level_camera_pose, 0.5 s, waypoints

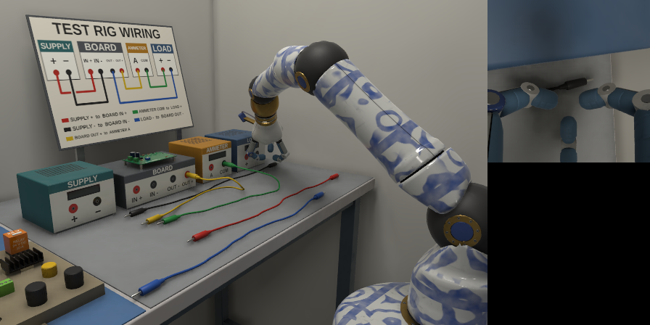R 77 283 1187, 11 83 55, 93 -28 23, 25, tips 0 -21 133, 18 10 133, -18 10 132. Base. Camera 323, 0 25 97, 100 0 0
R519571547511583555593472523025t500500500i500500500m500500500 B500500500

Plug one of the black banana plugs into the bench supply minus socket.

R520576550510583555593472526026
